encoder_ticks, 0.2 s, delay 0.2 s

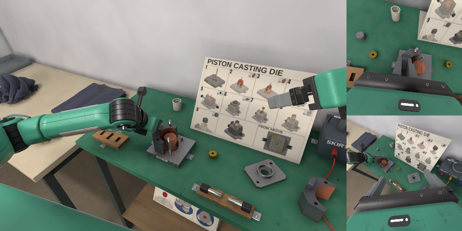R joints 55 67 -10 133 -90 89 25, 475 -297 390, 65 39 -66, 52 -85 1, 110. L joints 63 37 -72 115 -145 79 61, 632 102 100, 64 -14 -76, -21 -98 0, 14. Torso joints 639. Base. Camera 89 -202 622, 73 32 -61, 34 -94 -9
2671,2811,1932,3564,1020,3060,2331,110,2764,2469,1230,3356,398,2948,2747,14,639,0,0,2048

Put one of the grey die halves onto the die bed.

2671,2810,1931,3563,1018,3060,2331,110,2763,2468,1231,3352,400,2946,2744,29,640,0,0,2048
